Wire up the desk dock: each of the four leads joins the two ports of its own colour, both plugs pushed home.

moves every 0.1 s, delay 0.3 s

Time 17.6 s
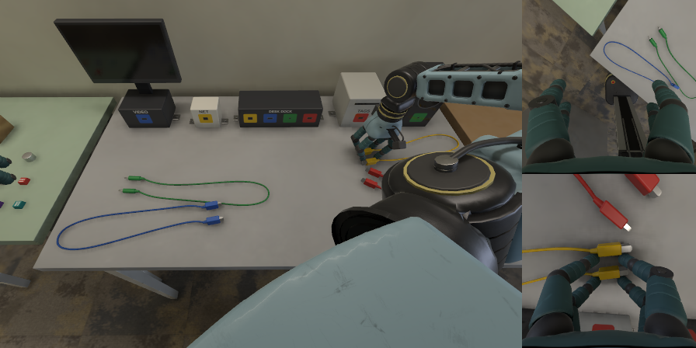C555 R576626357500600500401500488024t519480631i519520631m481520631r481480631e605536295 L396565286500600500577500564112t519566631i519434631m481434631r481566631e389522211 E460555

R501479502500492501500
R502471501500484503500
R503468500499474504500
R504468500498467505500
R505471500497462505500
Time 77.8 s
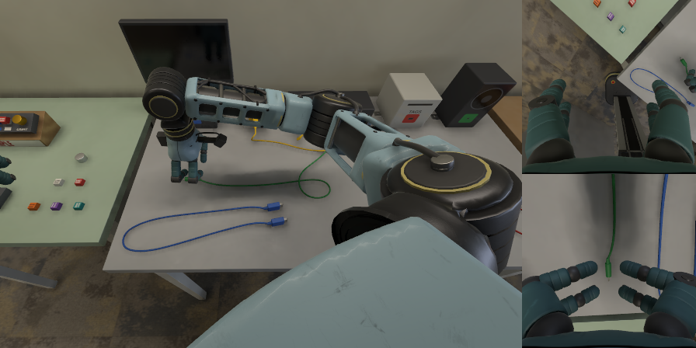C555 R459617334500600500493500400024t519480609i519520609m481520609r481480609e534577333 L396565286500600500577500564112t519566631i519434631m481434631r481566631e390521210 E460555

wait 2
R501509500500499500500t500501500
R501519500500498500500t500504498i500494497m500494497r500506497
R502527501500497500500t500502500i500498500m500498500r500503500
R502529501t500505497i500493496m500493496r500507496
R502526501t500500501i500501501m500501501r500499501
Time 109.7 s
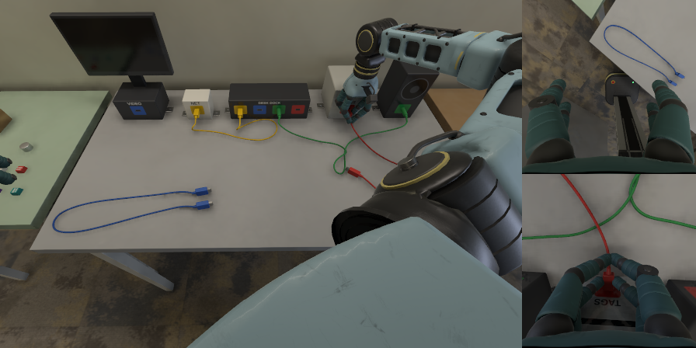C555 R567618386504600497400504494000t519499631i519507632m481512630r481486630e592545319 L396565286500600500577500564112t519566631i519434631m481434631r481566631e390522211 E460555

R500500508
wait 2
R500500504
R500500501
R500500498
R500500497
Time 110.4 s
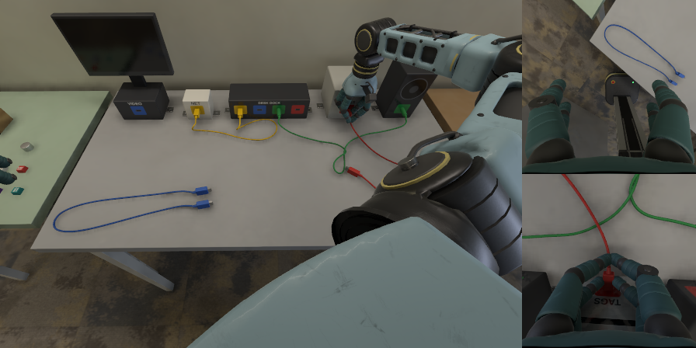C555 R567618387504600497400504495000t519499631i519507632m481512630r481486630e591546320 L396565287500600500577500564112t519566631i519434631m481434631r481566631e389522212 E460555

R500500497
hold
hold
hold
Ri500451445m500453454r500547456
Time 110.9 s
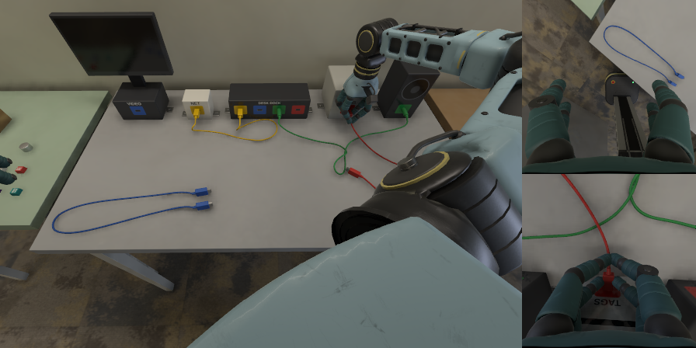C555 R567618386504600498400504495000t519499631i519507632m481511630r481486630e592544318 L396565286500600500577500564112t519566631i519434631m481434631r481566631e389522211 E460555

R500499499t500526480i500459463m500461469r500540471
Rt500502495i500486489m500485492r500517492
Rt500484500i500510498m500506500r500497500
Rt500483501i500513500m500509501r500494501
R499498498i500513501m500508500r500494501
R499489493r500495501
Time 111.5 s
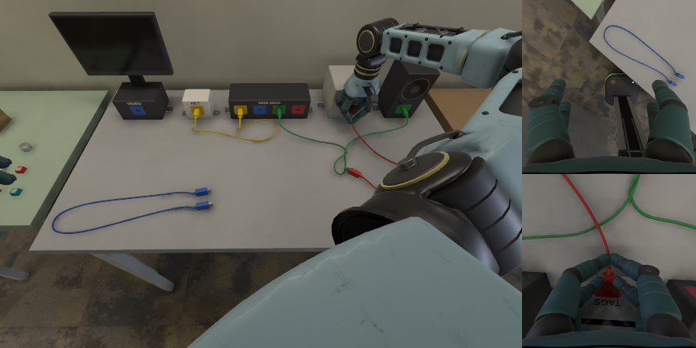C555 R567618385504600498400504495000t519495630i519506631m481513631r481485630e592543317 L396565286500600500577500564112t519566631i519434631m481434631r481566631e390522210 E460555

R500479485m500502500r500498500
R500472473500498501500m500500501
R501471461500494502500m500499500r500501500
R502476452500486504500m500499500
R503482446499478507500
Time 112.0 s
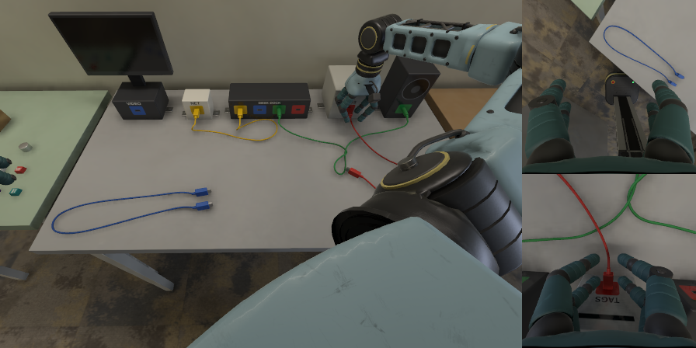C555 R567614382504600498400504494023t519480631i519520631m481521631r481479631e594538314 L396565286500600500577500564112t519566631i519434631m481434631r481566631e390522210 E460555

R503490443497471510500
R503496443496465512500
R503503443494462512500
R502509444493461512500
R502513447493463511500
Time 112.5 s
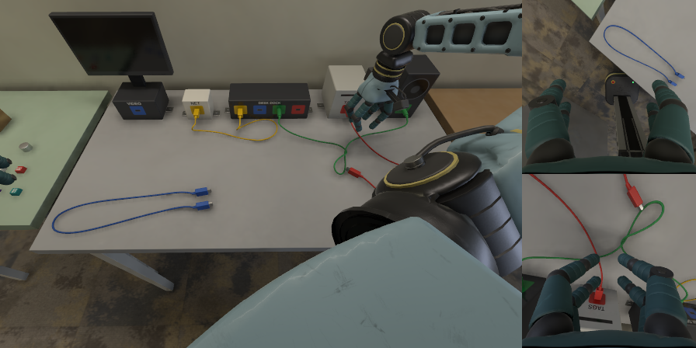C555 R568607362495600497407495465024t519480631i519520631m481520631r481480631e599523299 L396565286500600500577500564112t519566631i519434631m481434631r481566631e390522211 E460555

R502514452493466510500
R501511463494474507500
R501508475495482504500
R500504486497490502500
hold
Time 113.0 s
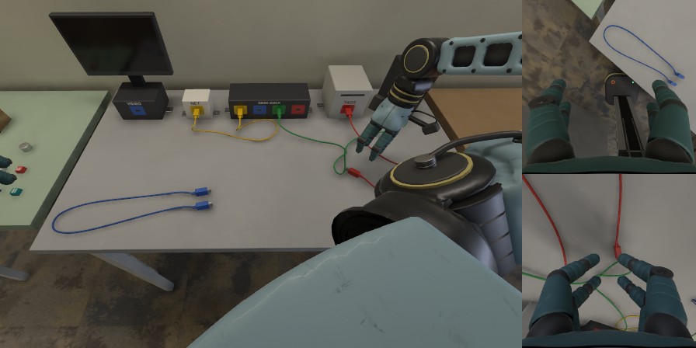C555 R568611344486598485433480429024t519480631i519520631m481520631r481480631e602522289 L396565286500600500577500564112t519566631i519434631m481434631r481566631e389522211 E460555

hold
hold
hold
hold
R502506499498500502500t500504499i500495499m500495499r500505499
R503513500496500503500t500517494i500476490m500475490r500525490
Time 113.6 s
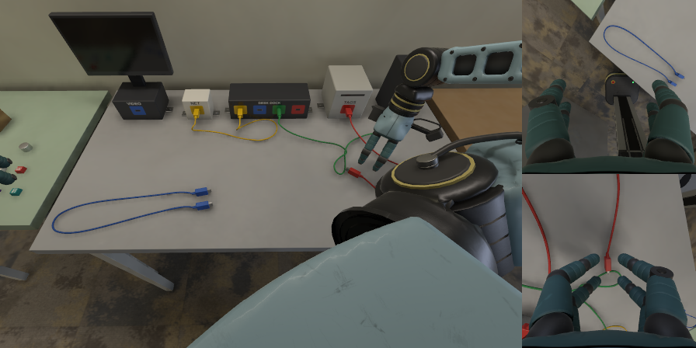C555 R568613339485597480442475422024t519480631i519520631m481520631r481480631e603522288 L396565286500600500577500564112t519566631i519434631m481434631r481566631e390522211 E460555

R504519501494499505500t500505498i500494498m500493498r500507498
R504521501493499505500t500516493i500477488m500476488r500523488
R503521500t500494503i500509504m500509504r500491504
R502520499t500493504i500510505
R500517497m500509504
R498513496
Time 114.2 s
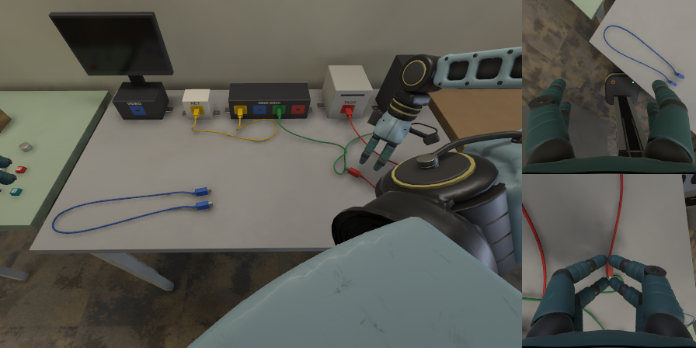C555 R570619339481594474444467424000t519492627i519504625m481506627r481494627e603527293 L396565286500600500577500564112t519566631i519434631m481434631r481566631e389522211 E460555

R497508494
R496503493
R495502492
R495502492
R494502491502500499500
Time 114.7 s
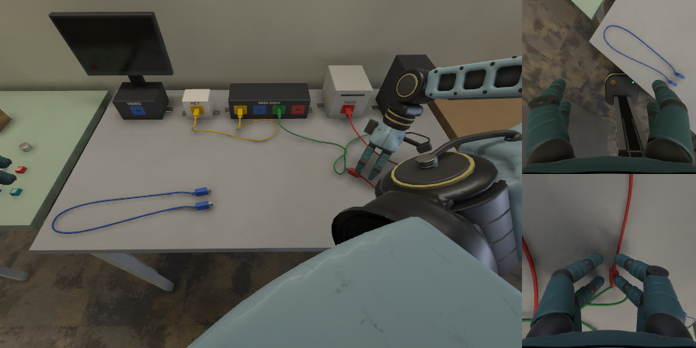C555 R569624339480594472445466424014t519485631i519515631m481516631r481485631e603528295 L396565286500600500577500564112t519566631i519434631m481434631r481566631e389522211 E460555

R495503491505500497500
R495503491509500493500
R495502492514500490500
R495501493517500487500m500498500
R495501492518500487500
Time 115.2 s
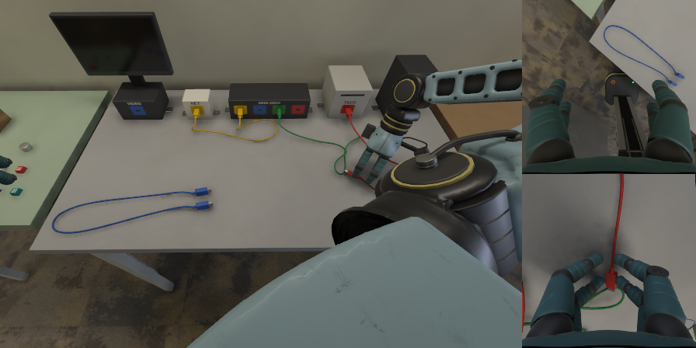C555 R567626336482595475444469423014t519485631i519515631m481517631r481485631e603526293 L396565286500600500577500564112t519566631i519434631m481434631r481566631e390522211 E460555

R495501493515500490500
R495500493511500493500
R496500495
R498500496503500498500m500498499
R499500498
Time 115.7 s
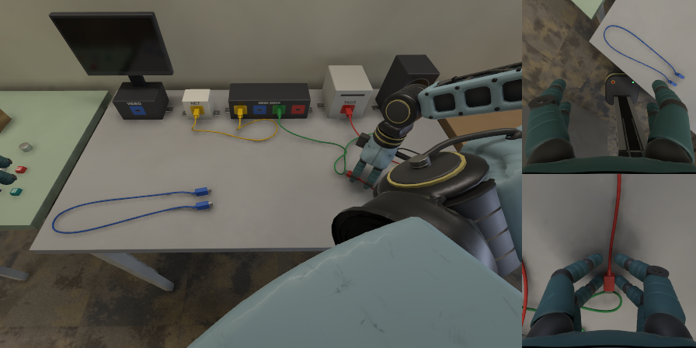C555 R566626334497600494441493419014t519485631i519515631m481516631r481484631e601520291 L396565286500600500577500564112t519566631i519434631m481434631r481566631e390522211 E460555

Rr500501500
hold
hold
R500501499t500505500i500496500m500500501r500501500
R500502499m500501500r500501500
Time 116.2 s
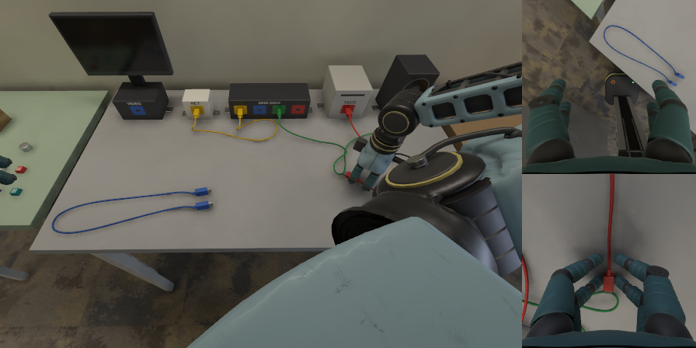C555 R565627333500600500441500419014t519485631i519515631m481515631r481484631e600518290 L396565286500600500577500564112t519566631i519434631m481434631r481566631e390522211 E460555

R500502499t500505500i500496500r500500499
Rt500505500i500496500
Rt500505500i500496500
Rt500505500i500496500r500499500
Ri500496500
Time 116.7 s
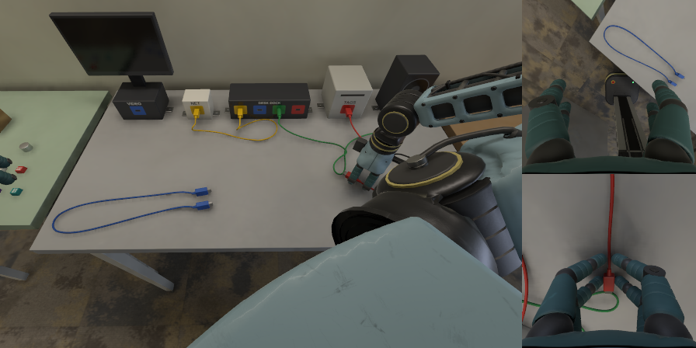C555 R565627333500600500441500419005t519490631i519511631m481516631r481484631e600519291 L396565286500600500577500564112t519566631i519434631m481434631r481566631e390522211 E460555

Rt500505500i500495500
Rt500506500i500495500
Ri500494499
R500498498i500493499
R500493498t500511495i500485493m500488496r500511497
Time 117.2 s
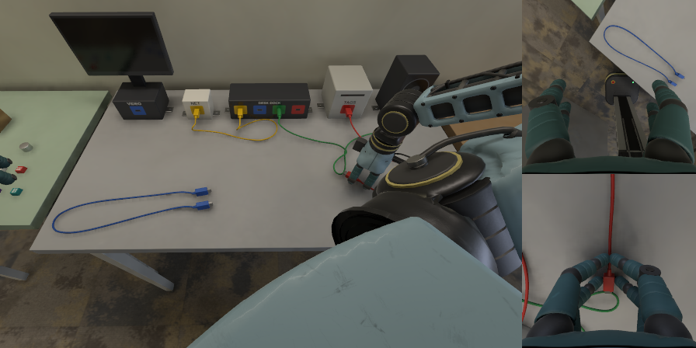C555 R565627333501600500441500419000t519495632i519508632m481516631r481483631e600519291 L396565286500600500577500564112t519566631i519434631m481434631r481566631e390522211 E460555

R500485498t500526483i500464474m500466481r500533482
R500476499t500537469i500452451m500453461r500547462
R500473498t500538466i500450444m500452454r500548455
R500474498
R500481499
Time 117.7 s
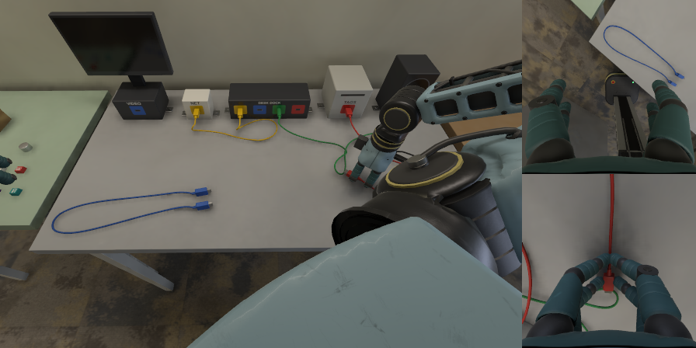C555 R565623333500600500441500419000t519497632i519507632m481512630r481486630e600517288 L396565286500600500577500564112t519566631i519434631m481434631r481566631e389522211 E460555

Rt500536468
hold
hold
hold
hold
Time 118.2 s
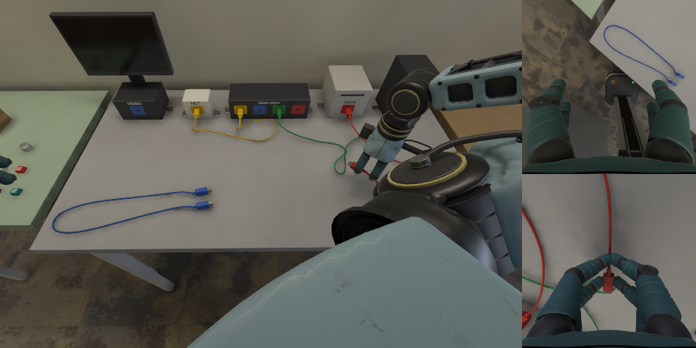C555 R565616333500600500441500419000t519499630i519507632m481512630r481486630e600514283 L396565286500600500577500564112t519566631i519434631m481434631r481566631e390522211 E460555

R486489514501509500500
R473480530501518500500
R462477544502526499500
R456480550502530499500
R453487553502532499500
R453494554502532499500
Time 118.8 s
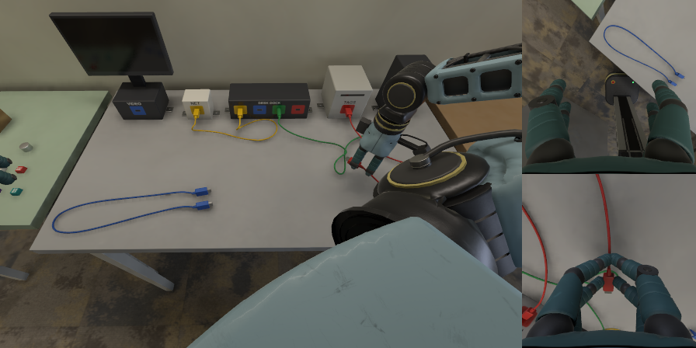C555 R560612339501600500433501426000t519499630i519507632m481512630r481486630e599517290 L396565286500600500577500564112t519566631i519434631m481434631r481566631e389522211 E460555

R454501552502532499500
R456506549502530499500
R461513544502527500500
R466518539502524500500
R471521532502521499500
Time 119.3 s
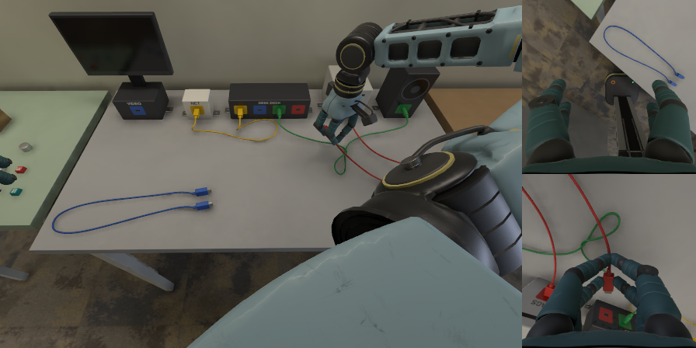C555 R542609360504600501408504461000t519499630i519507632m481512630r481486630e594535313 L396565286500600500577500564112t519566631i519434631m481434631r481566631e390522211 E460555

R475521526502518499500
R481516519502513499500
R488511512501508499500
R494506506
hold
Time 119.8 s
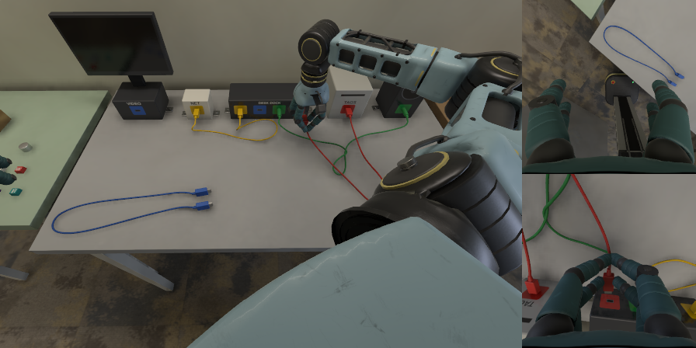C555 R531615374504600500401504489000t519499630i519507632m481512630r481486630e586556323 L396565286500600500577500564112t519566631i519434631m481434631r481566631e390522210 E460555

hold
R500499499501500500500
hold
hold
R502500505501500500500
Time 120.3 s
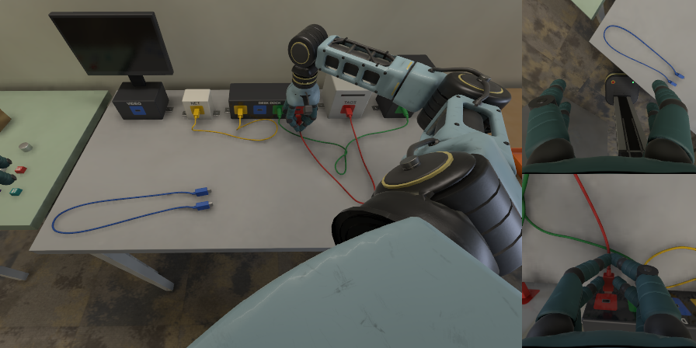C555 R528618377505600501400505496000t519499630i519507632m481512630r481486630e582563325 L396565286500600500577500564112t519566631i519434631m481434631r481566631e390522210 E460555

R504500510
R503500512
R502500510501500500500
R500500507
R500499506
R500499505
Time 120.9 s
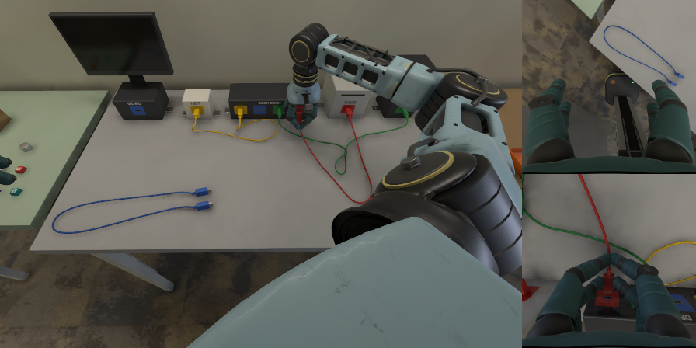C555 R529618380505600501400505496000t519499630i519507632m481512630r481486630e581564326 L396565286500600500577500564112t519566631i519434631m481434631r481566631e390522210 E460555

R500499505
R500499506
R500499507
R500499509
R500500510
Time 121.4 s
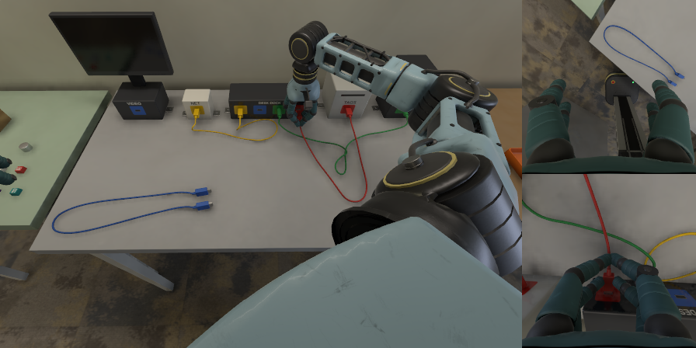C555 R529619383505600502400505496000t519499630i519507632m481512630r481486630e579565327 L396565286500600500577500564112t519566631i519434631m481434631r481566631e390522211 E460555

R500500511
R501501512
R501500510
hold
hold
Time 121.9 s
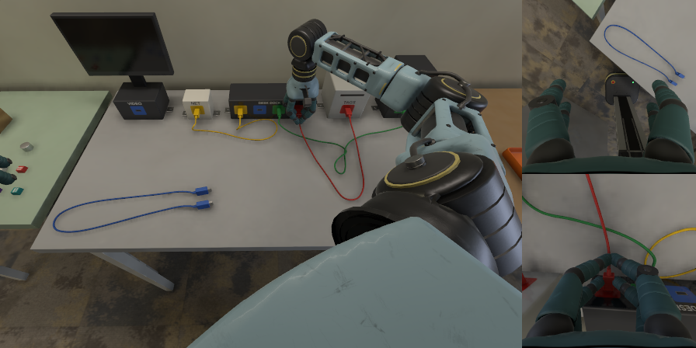C555 R528618386505600502400506496000t519499630i519507632m481512630r481486630e577567329 L396565287500600500577500564112t519566631i519434631m481434631r481566631e390522212 E460555

hold
R501500504
R501500500
R500500498
R500500497
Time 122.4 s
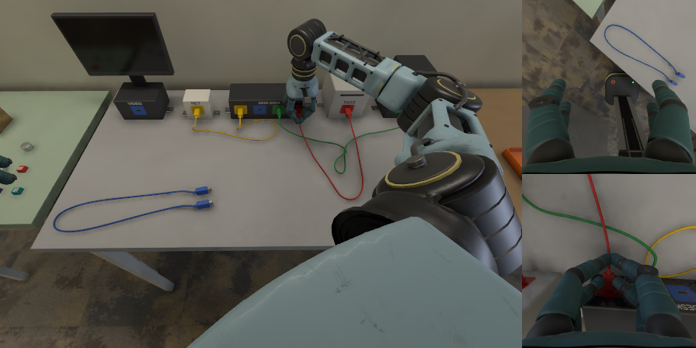C555 R528618387506600501400506496000t519499630i519507632m481512630r481486630e576567330 L396565287500600500577500564112t519566631i519434631m481434631r481566631e390522212 E460555

R500500497
hold
hold
hold
Rt500535469m500454455r500547456
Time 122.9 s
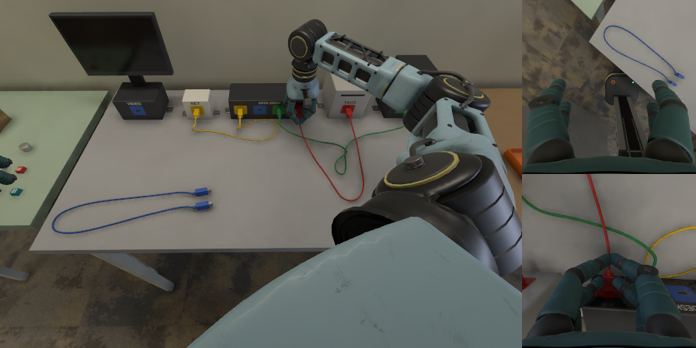C555 R529618385505600502400505496000t519499630i519507632m481512630r481486630e578566327 L396565286500600500577500564112t519566631i519434631m481434631r481566631e390522211 E460555

R500499499t500525480i500459462m500461470r500540470
Rt500502495i500485489m500485492r500517492
Rt500484500i500510498m500505500r500497500
Rt500484501i500514500m500508501r500494501
R500498498t500487502m500508501r500494501
R500489492r500495501
R499478484m500502500r500498500
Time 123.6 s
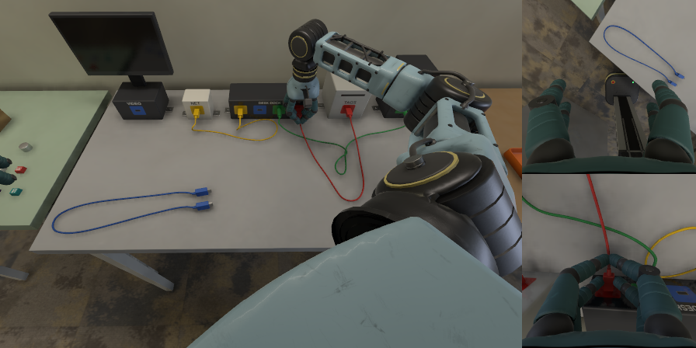C555 R529618385505600502400505496000t519493629i519506630m481514630r481485630e578566327 L396565286500600500577500564112t519566631i519434631m481434631r481566631e390522210 E460555

R495472472500503500500
R489472462500506499500r500501500
R475477456500514498500
R461484453499522497500
R447490453498529497500e467523515
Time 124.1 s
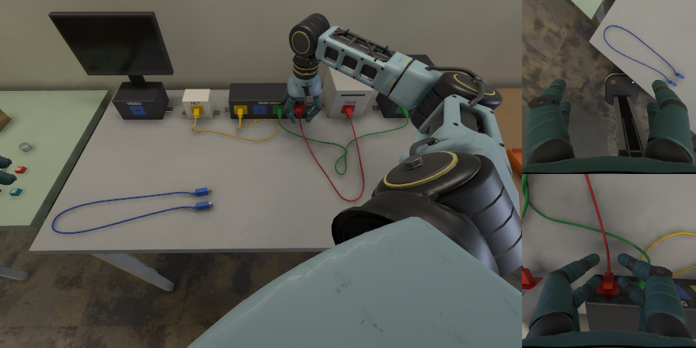C555 R528612379505600502400505497023t519480631i519520631m481521631r481479631e582562326 L396565286500600500577500564112t519566631i519434631m481434631r481566631e390522210 E460555

R439494454498534496500e457520520
R434495455497536496500e451512522
R433497455497537496500e447503522
R434499455497537496500e446496520
R435502456497536496500e447493517
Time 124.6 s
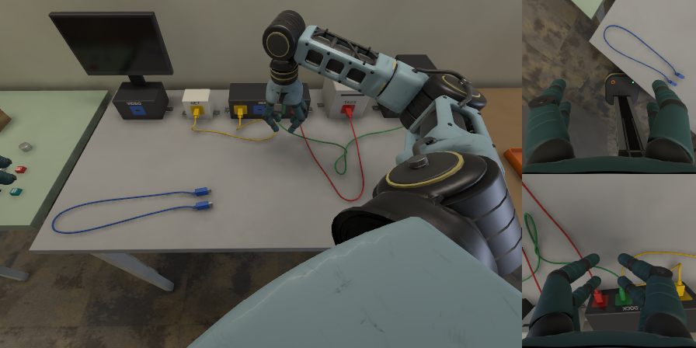C555 R513607363509600499404509526023t519480631i519520631m481520631r481480631e575566329 L396565286500600500577500564112t519566631i519434631m481434631r481566631e390521211 E460555

R436504458497536497500e447490514
R437507458496535497500e447492510
R438509459496535498500
R439510459496535498500
R442510461496533499500
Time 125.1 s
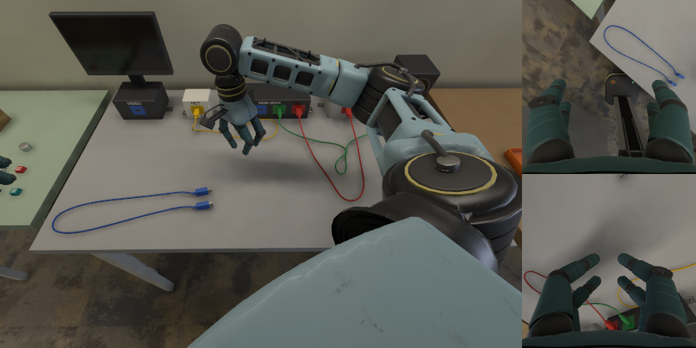C555 R484608345512599489432517572023t519480631i519520631m481520631r481480631e550565338 L396565286500600500577500564112t519566631i519434631m481434631r481566631e390521210 E460555

R448509465496530500500
R460507473497523500500
R473505481498516501500
hold
hold
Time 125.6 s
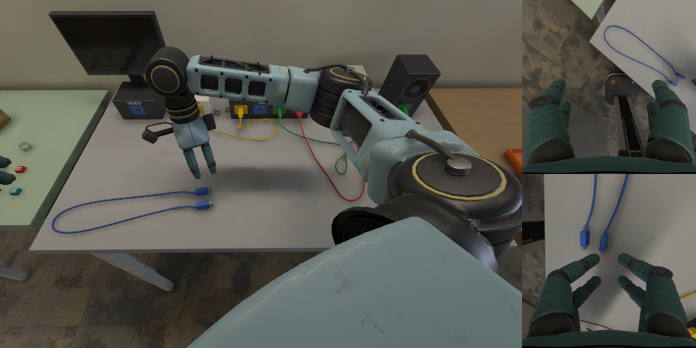C555 R461612330508597479470523593023t519480631i519520631m481520631r481480631e532568336 L396565286500600500577500564112t519566631i519434631m481434631r481566631e390521210 E460555

hold
hold
R500499499
hold
hold
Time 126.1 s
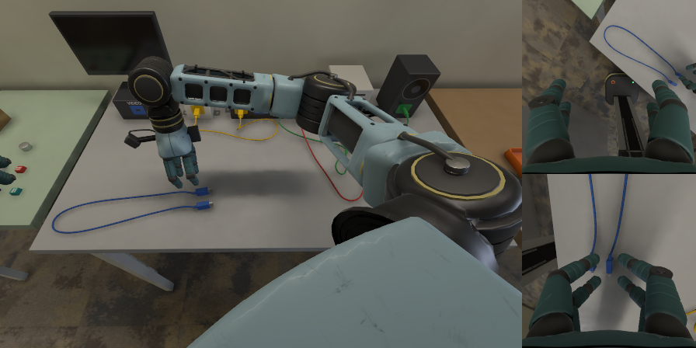C555 R456613326505597477480524595023t519480631i519520631m481520631r481480631e529569336 L396565286500600500577500564112t519566631i519434631m481434631r481566631e390521210 E460555

R500512503494501499500t500503499i500495499m500496499r500504499
R499523506489501498500t500511496i500484494m500485495r500516494
R499528506490501498500t500505499i500493498m500494499r500507498
R500525503494500499500t500510496i500484493m500485494r500516493
R501519499t500495502i500508503m500506503r500493503
R502514496
R503509493500500500500i500511504
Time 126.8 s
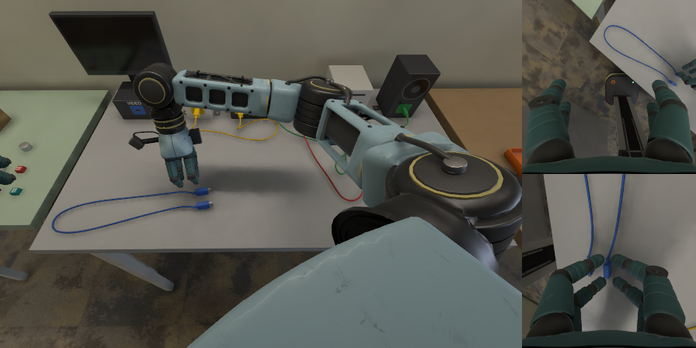C555 R455618327506595468481532593006t519487629i519510628m481512628r481490628e528572335 L396565286500600500577500564112t519566631i519434631m481434631r481566631e390521210 E460555

R503504491
R503503489r500497501
R503504489r500498501
R503504489
R503505489501500500500
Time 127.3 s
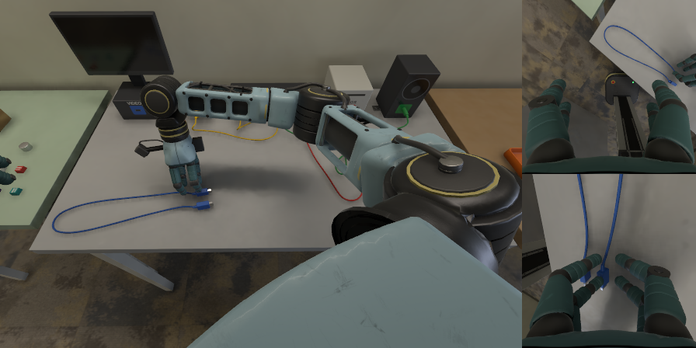C555 R456623326507594467481534592018t519483631i519517631m481517631r481483630e528574334 L396565286500600500577500564112t519566631i519434631m481434631r481566631e390521211 E460555

R503505489508500502500e506498502
R503504490515500503500r500502500
R503503491521500505500r500502500
R503502491523500505500
R503502491520500505500
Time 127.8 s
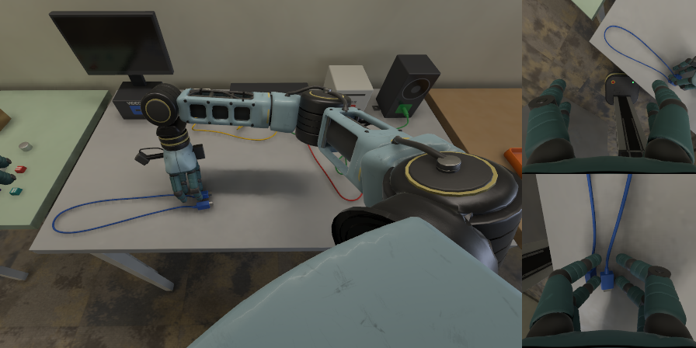C555 R457625322507595469481532593018t519483631i519517631m481517631r481480631e529575334 L396565286500600500577500564112t519566631i519434631m481434631r481566631e390521210 E460555

R502501491516500504500r500502499
hold
R501500496505500501500
hold
Rm500499499r500501500
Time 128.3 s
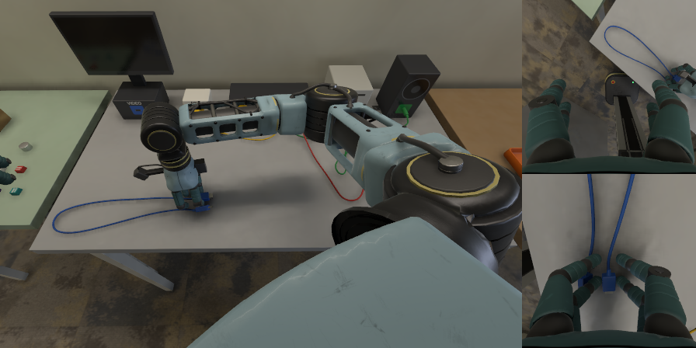C555 R457626319501600497480503598018t519483631i519517631m481518631r481482631e532574335 L396565286500600500577500564112t519566631i519434631m481434631r481566631e390521211 E460555

hold
hold
hold
hold
R502500500m500498500
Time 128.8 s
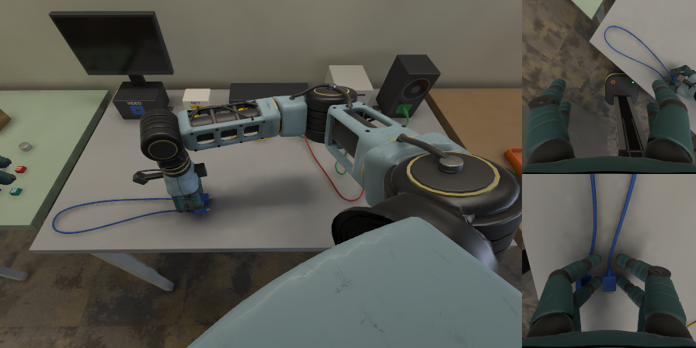C555 R457626319500600500480500598018t519483631i519517631m481518631r481483631e532574335 L396565286500600500577500564112t519566631i519434631m481434631r481566631e390521210 E460555

hold
hold
R501500500
hold
hold
